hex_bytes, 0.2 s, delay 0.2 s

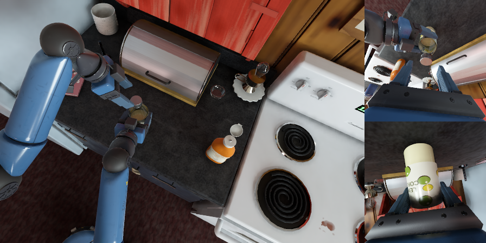R -95 655 323, 16 42 89, -98 0 18, 71. L -115 506 315, 41 91 7, -18 0 98, 62. Camera 756, 10 90 41, 99 -10 0

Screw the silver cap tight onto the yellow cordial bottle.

7C768A87780080080059280080080080080080056C
